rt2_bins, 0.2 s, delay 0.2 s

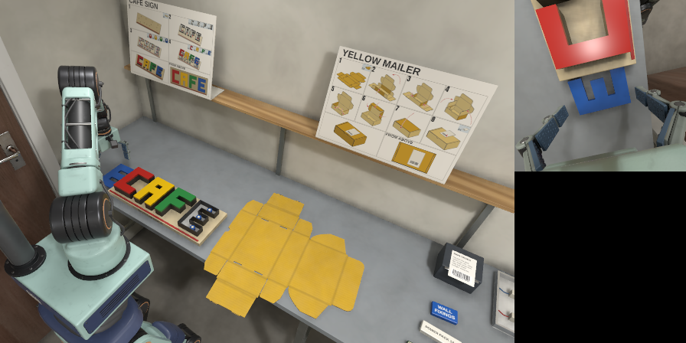R 408 442 831, -1 -1 -100, -100 -3 1, 138. Base. Camera -205 -566 1760, 66 35 -66, 51 -86 5

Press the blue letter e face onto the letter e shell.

0 127 128 119 128 128 128 1 128 128 128
